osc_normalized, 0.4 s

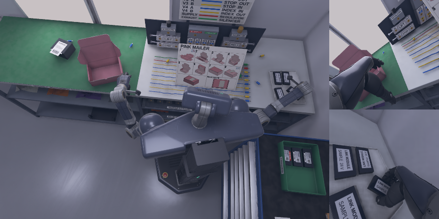R 243 -789 870, 0 0 -100, 49 -87 0, 55, tips 15 12 124, 21 82 126, 4 81 125, -12 82 122, -27 84 109. L 448 308 990, 26 -6 -96, -94 20 -26, 96, tips 14 12 123, 21 -106 124, 4 -106 125, -12 -107 122, -28 -103 103. Base. Camera -234 196 2140, 38 -6 -92, -19 -98 -1

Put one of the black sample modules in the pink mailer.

[0.000, 0.000, 0.000, 0.000, 0.000, 0.000, 0.42, 0.000, 0.000, 0.001, 0.000, -0.010, 0.001, 0.000, -0.002, -0.001, 0.000, -0.018, 0.000, 0.001, -0.014, 0.000, 0.000, 0.000, 0.000, 0.000, 0.000, 0.000, -1.00, 0.000, 0.000, 0.000, 0.000, 0.000, 0.000, 0.000, 0.000, 0.000, 0.000, 0.000, 0.000, 0.000, 0.000, 0.000, 0.000, 0.000, 0.000]
